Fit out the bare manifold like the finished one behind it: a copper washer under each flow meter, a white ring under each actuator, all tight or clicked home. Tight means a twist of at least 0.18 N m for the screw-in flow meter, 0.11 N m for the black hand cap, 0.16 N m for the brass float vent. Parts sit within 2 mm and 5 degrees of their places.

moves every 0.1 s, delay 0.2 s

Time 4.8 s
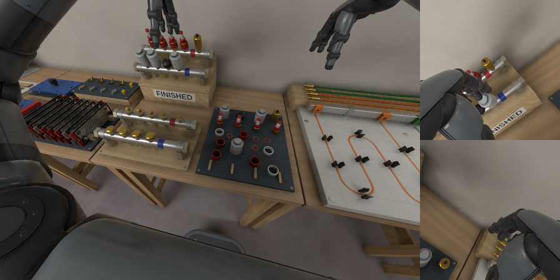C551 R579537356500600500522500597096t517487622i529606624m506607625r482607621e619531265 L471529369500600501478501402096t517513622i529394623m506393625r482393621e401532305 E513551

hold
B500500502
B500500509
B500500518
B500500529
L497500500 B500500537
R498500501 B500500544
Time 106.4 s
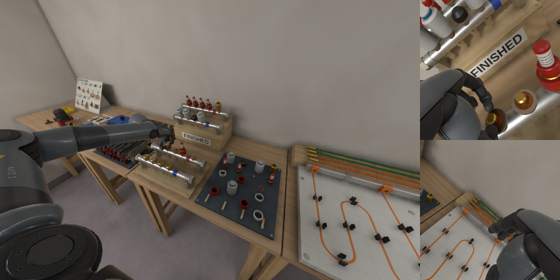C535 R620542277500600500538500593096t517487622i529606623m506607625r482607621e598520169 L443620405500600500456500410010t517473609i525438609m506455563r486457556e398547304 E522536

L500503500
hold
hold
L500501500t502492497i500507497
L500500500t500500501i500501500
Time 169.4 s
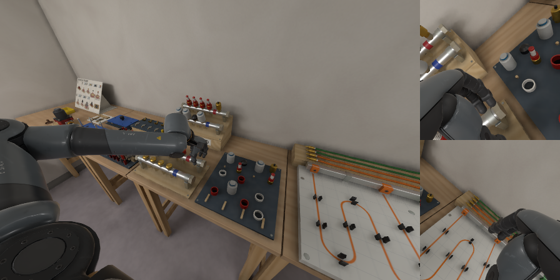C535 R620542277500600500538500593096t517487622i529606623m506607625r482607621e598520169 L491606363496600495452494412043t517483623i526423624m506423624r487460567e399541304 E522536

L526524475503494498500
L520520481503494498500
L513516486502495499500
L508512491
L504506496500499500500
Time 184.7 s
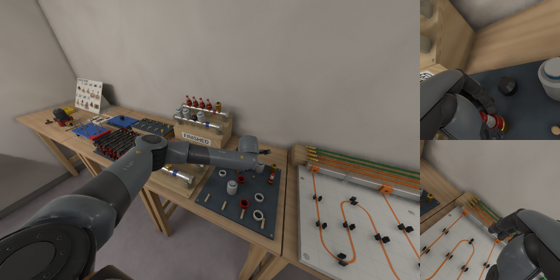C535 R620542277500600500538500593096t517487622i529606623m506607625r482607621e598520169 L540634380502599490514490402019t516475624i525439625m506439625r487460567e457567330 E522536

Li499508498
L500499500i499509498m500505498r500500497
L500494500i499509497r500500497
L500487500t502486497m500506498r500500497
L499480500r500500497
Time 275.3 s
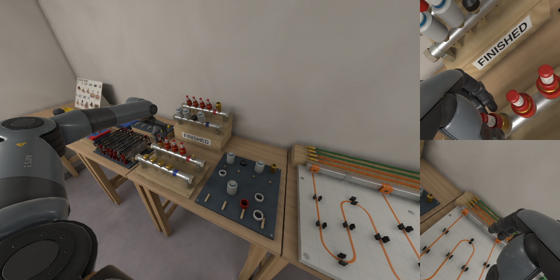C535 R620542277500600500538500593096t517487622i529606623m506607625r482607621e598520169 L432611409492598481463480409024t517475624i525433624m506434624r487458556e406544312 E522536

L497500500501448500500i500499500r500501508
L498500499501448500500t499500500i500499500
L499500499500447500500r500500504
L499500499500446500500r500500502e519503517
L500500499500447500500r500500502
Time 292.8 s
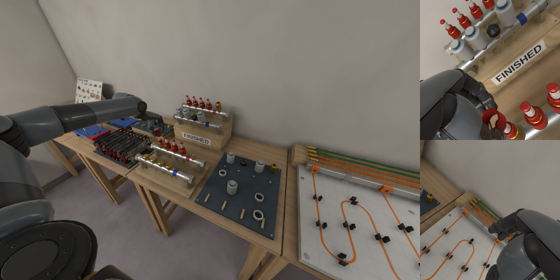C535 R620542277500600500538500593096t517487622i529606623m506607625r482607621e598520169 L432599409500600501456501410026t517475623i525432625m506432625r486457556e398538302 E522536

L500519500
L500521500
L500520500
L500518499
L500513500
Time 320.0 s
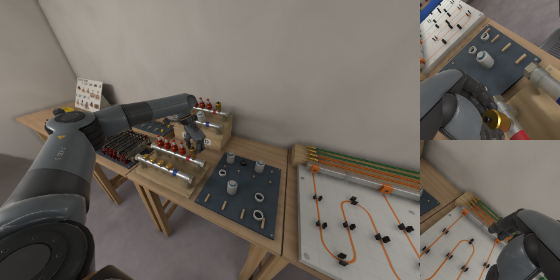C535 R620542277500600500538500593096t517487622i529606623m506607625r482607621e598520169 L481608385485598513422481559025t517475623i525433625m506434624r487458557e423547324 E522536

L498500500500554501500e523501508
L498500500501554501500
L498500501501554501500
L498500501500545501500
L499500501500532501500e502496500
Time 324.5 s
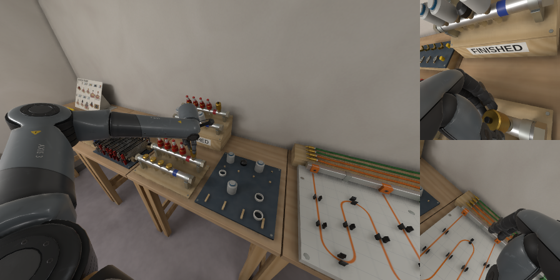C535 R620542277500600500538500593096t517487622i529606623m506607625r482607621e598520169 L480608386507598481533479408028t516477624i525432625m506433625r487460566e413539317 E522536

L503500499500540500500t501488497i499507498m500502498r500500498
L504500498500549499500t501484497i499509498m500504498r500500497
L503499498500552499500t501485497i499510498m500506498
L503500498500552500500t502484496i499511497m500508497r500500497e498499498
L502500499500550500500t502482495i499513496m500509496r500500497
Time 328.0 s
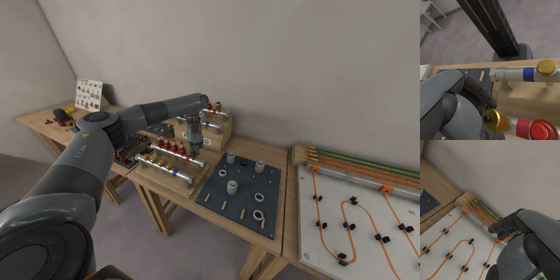C535 R620542277500600500538500593096t517487622i529606623m506607625r482607621e598520169 L481609385492598519464479591034t516479624i526427625m506430625r487458557e431547328 E522536

L501500501500447500500t501499500r500501505e472488484
L501500501500446500500r500501505
L501500501501447499500r500501505
L500501501501448499500
L499500501501449500500
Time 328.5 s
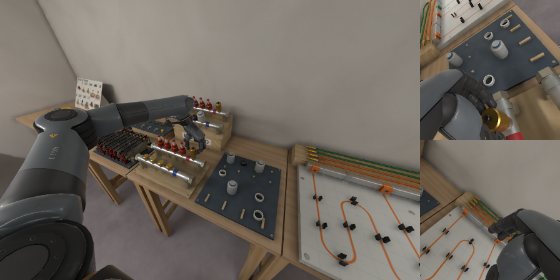C535 R620542277500600500538500593096t517487622i529606623m506607625r482607621e598520169 L481609385479598503404479517034t517478624i526428624m506428625r487459563e417543320 E522536

L500500501500450500500
L501500501500450500500e492491491
L500500500501450500500
L500500500501450500500
L498500500500449500500
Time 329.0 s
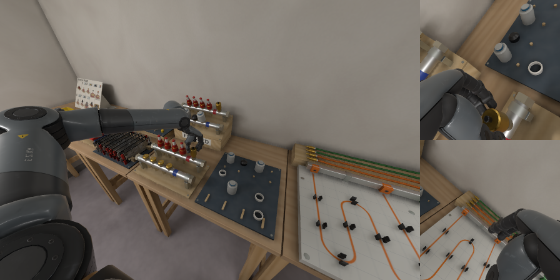C535 R620542277500600500538500593096t517487622i529606623m506607625r482607621e598520169 L481609385485598485432479430034t517479624i526428624m506428625r487460567e409538314 E522536

L497500501500447500500
L498500501501454500500e512498509
L499500501501467500500
L500500500500480500500
L499500500
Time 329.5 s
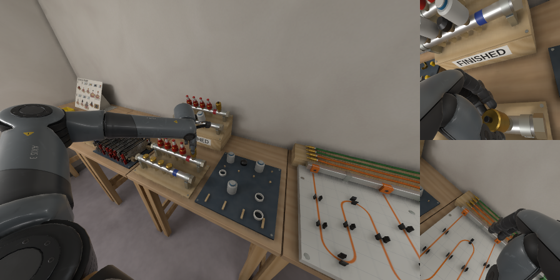C535 R620542277500600500538500593096t517487622i529606623m506607625r482607621e598520169 L480609385503598480516480403034t517479624i526428624m506428625r487460567e411538315 E522536

hold
L500500500
Lm500501500
L501500500i500504500m500505500
L502500501
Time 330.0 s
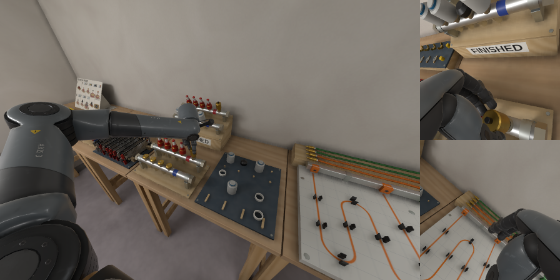C535 R620542277500600500538500593096t517487622i529606623m506607625r482607621e598520169 L480609386507598481533479408034t517479624i526428624m506428625r487460567e413538317 E522536

Li500504500m500506500
Li500504500m500506500
Li500504500m500501500
Li500504500
L501500499500509500500t500498500i500499500m500502499
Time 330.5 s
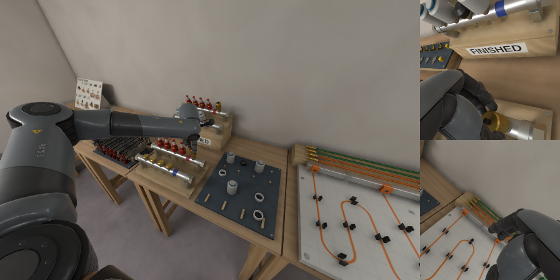C535 R620542277500600500538500593096t517487622i529606623m506607625r482607621e598520169 L481609386507598481533479408029t517479624i525433625m506434625r487460567e414538317 E522536

L502500499500522500500t501483496i500506498m500510496r500500499
L502500498500536500500t502472492i499512496m500515494r500500497
L502499498500548500500t502473492i499513496m500515494
L502499497500553499500t502472491i499514496m500517493r500500497
L501499497500551499500t503469489i499515495m500519492r500500497e496497496
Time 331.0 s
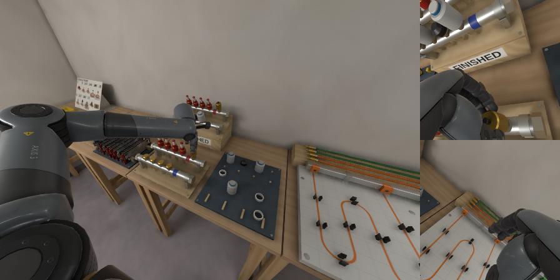C535 R620542277500600500538500593096t517487622i529606623m506607625r482607621e598520169 L481609385498598480493480402025t517476623i525435624m506434625r487460565e411538315 E522536

L501500498500550500500t504464486i499517494m500521491r500500497
L500500498499549500500m500521490r500500497
L499500499499549500500r500500497
L499500499499551500500
L498500498499553500500r500499498
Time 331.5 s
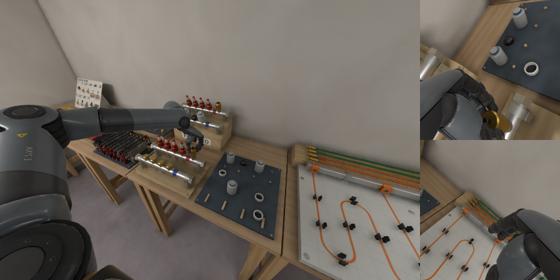C535 R620542277500600500538500593096t517487622i529606623m506607625r482607621e598520169 L481609385482598491416480450024t517475623i525435624m506434625r487460560e409539314 E522536

L498500499499554500500e523509517
L498500499499555501500
L498499499499556501500t503465486r500499499
L498499500499554501500
L498499500500542501500e524504512
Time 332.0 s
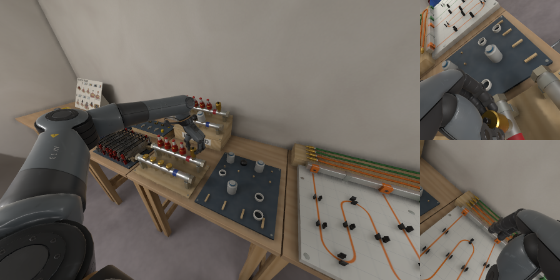C535 R620542277500600500538500593096t517487622i529606623m506607625r482607621e598520169 L481609385483598510413480546024t518475623i525435624m506434625r487459558e419544322 E522536

L499499501500529501500
L499499501500517501500
L500500500500493500500
hold
hold
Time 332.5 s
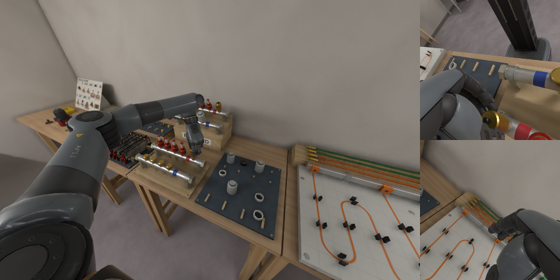C535 R620542277500600500538500593096t517487622i529606623m506607625r482607621e598520169 L480609385491598517452481585024t517475623i525435624m506434625r487458557e429547327 E522536

hold
hold
L500499501501506501500t503468488i499515495m500520491r500499499
L500499501501513502500t503465486i499517494m500521490
L500499501501515501500t503469488i499515495m500520491
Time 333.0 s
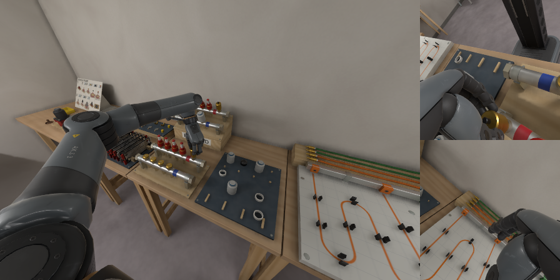C535 R620542277500600500538500593096t517487622i529606623m506607625r482607621e598520169 L480609384490598516445481581024t517475623i525435624m506434625r487458557e428547326 E522536

L500499502501515501500t503465486i499517494m500522490
L500499502501515501500
L500499502501516501500
L500499502501516500500e507496502
L500499502501515500500
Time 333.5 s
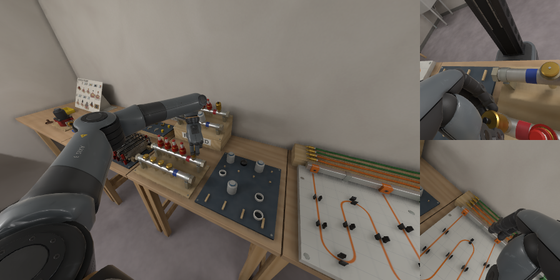C535 R620542277500600500538500593096t517487622i529606623m506607625r482607621e598520169 L480609385494598519471480593024t517475623i525435624m506434625r486457556e431548328 E522536

L500499502501515501500
L500499502501516501500
L500499501501516500500
L500499501501515500500
L500499501501512501500
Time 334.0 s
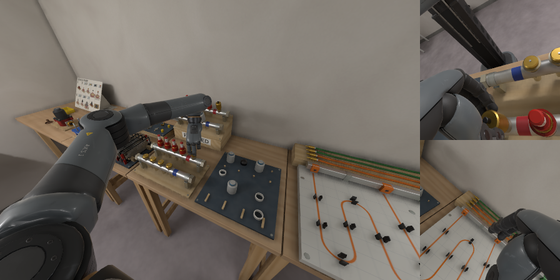C535 R620542277500600500538500593096t517487622i529606623m506607625r482607621e598520169 L480608385500598520499480598024t518475623i525435624m506434625r486457556e434547329 E522536

L500500500500494500500
hold
hold
hold
hold
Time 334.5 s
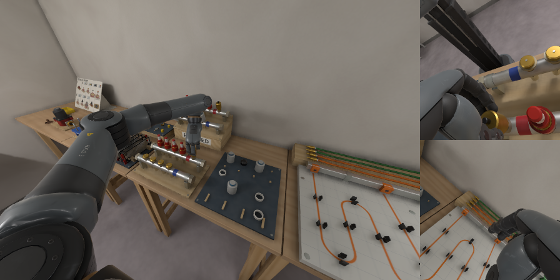C535 R620542277500600500538500593096t517487622i529606623m506607625r482607621e598520169 L480609385501598519502481598024t516475623i525435624m506434625r486457556e435548329 E522536

L501499501501506501500t503472490i499513495m500519491
L502499501502512501500
L501499501502513501500t503469488i499516494m500520490
L500499502501513500500t501466486i499518493m500522489
L500500500500499500500m500521490
hold
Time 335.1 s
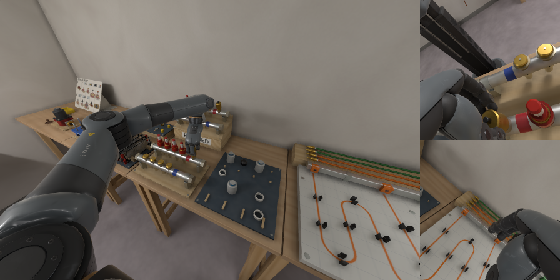C535 R620542277500600500538500593096t517487622i529606623m506607625r482607621e598520169 L480608385503598520515480597024t519475623i525434624m506434625r486457556e436548329 E522536

Li499518494
hold
hold
L502499501501499500500t500470489i499515495m500518492
L503499501501496500500t500487497i500506498m500508497
L503499501501486501500t500501500i500499500m500500499
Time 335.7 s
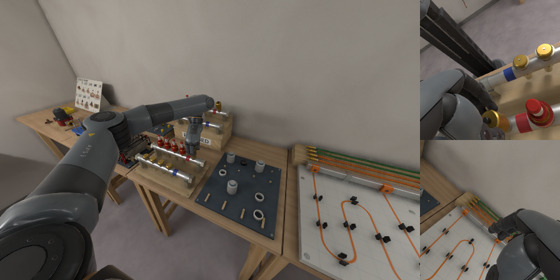C535 R620542277500600500538500593096t517487622i529606623m506607625r482607621e598520169 L480609385503598519514481597024t518475623i525435624m506434625r486457556e436548329 E522536

L504499501501474501500m500499500
L504499501501461500500t501502500i500499500m500499500e488497496
L502500501501451500500t501502500i500499500m500498500e481495494
L501500501501448500500t501504500i500498500m500495500r500500501
L500500501500448500500t500503500i500497500r500501505
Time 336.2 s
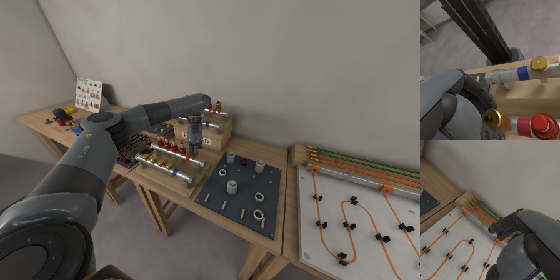C535 R620542277500600500538500593096t517487622i529606623m506607625r482607621e598520169 L481608385494598519477480595029t518477623i526431625m506432625r486457556e433548328 E522536

L500500501500448500500t499501500i500496500e472492486
L500500501500448499500t499499500i500499500r500501505
L500499502500448499500r500501505
L499500502500447500500r500501505e476487483
L499501502501447500500r500501504
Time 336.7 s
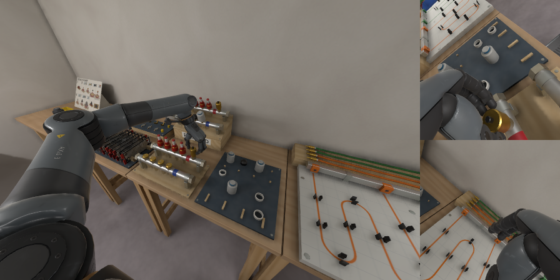C535 R620542277500600500538500593096t517487622i529606623m506607625r482607621e598520169 L481608385480598506408479533036t517480623i526427625m506428625r487458561e420545322 E522536

L499500501501451500500
L500500500500461500500
L500499500500472499500
L500500500501485500500
hold
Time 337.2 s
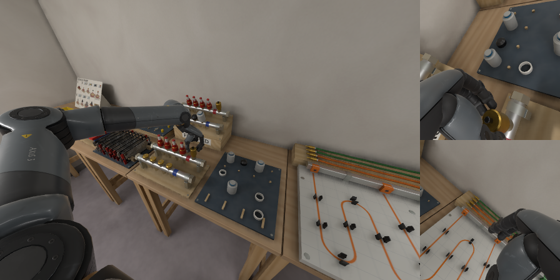C535 R620542277500600500538500593096t517487622i529606623m506607625r482607621e598520169 L481608386483598488418479447035t517479623i526428625m506427625r487460567e410540315 E522536

hold
hold
Lt500495500i500505500m500506499
L500500499500500499500t499500500
Lt500501500i500505500m500506500
Lt500501500i500505500m500505500
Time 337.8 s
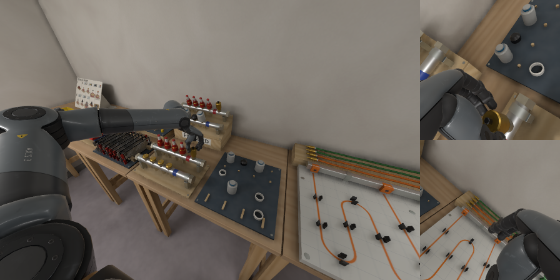C535 R620542277500600500538500593096t517487622i529606623m506607625r482607621e598520169 L481608385484598487426480436033t517479623i526429625m506429625r487460567e409539314 E522536

Li500501500m500502500
Lt501486497i500506498m500505497r500500499
Lt503471492i499513496m500511495r500500497
Lt504462485i499518493m500516492
Lt504464486m500517492r500500497
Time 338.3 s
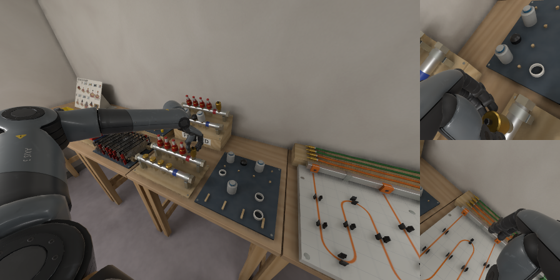C535 R620542277500600500538500593096t517487622i529606623m506607625r482607621e598520169 L481608385485598487426480436028t517478623i525434625m506435624r487460566e409539313 E522536

L500500500t503470490i499516495m500516494r500500497
L500500500499502501500t502473491i499514496m500515494r500500497
L500500500499511501500t503469489i499516495m500516493r500500497
L500501499499521500500t503465487i499518494m500518492r500500497
L500501499499525500500t502463486i498519493m500519492e507499505
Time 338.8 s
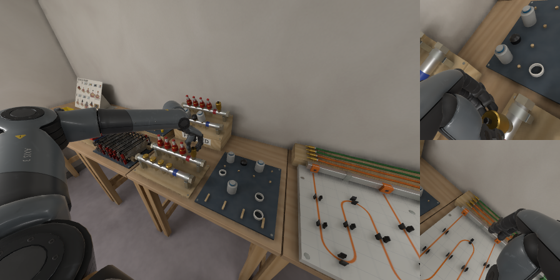C535 R620542277500600500538500593096t517487622i529606623m506607625r482607621e598520169 L481608385485598487425480437025t517476623i525435624m506434624r487460562e409539314 E522536

L500500500500500500500m500518492r500499498e500500500
Li498520493r500499498
hold
hold
Lr500499499
